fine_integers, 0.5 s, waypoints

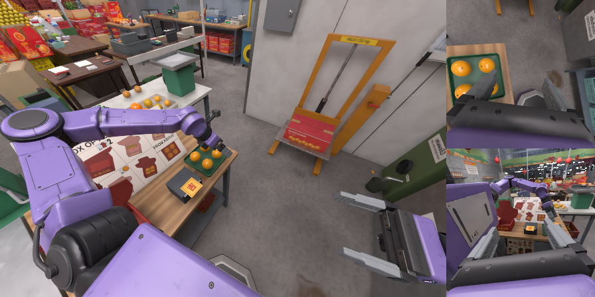R 302 -139 1166, -7 99 -7, 99 8 11, 94. L 502 232 1002, 41 -33 -85, -45 -88 13, 94. Base. Head 26 48. Camera 121 35 1476, 60 30 -75, 44 -90 0
30214,-13925,116556,-11431,-13789,-12041,9400,50185,23242,100224,27389,-5994,7108,9400,0,0,0,4606,8408

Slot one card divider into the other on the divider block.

30234,-13887,116534,-11433,-13787,-12050,9400,50180,23220,100229,27397,-5998,7108,9400,48,6,2822,4606,8408
